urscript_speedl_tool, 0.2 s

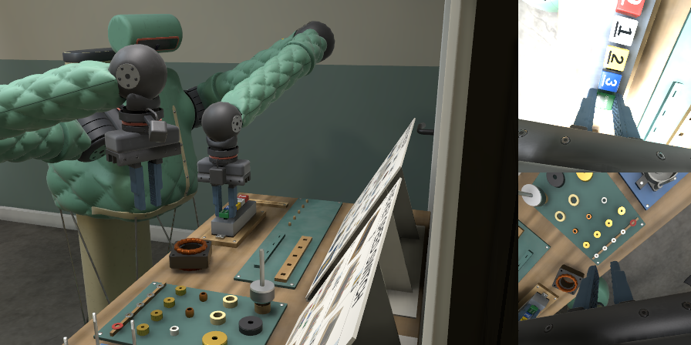R -189 293 829, 0 100 0, -76 0 -65, 18. L -83 432 1139, 1 100 0, 94 0 -33, 23. Camera 491, 0 29 96, 100 1 0

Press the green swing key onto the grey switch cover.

speedl(in_tool([0.002, -0.003, 0.001, 0.00, 0.00, -0.01]), a=5) # right
rq_move(213) # right
speedl(in_tool([0.003, 0.003, 0.015, 0.00, 0.00, -0.01]), a=5) # left
rq_move(227) # left
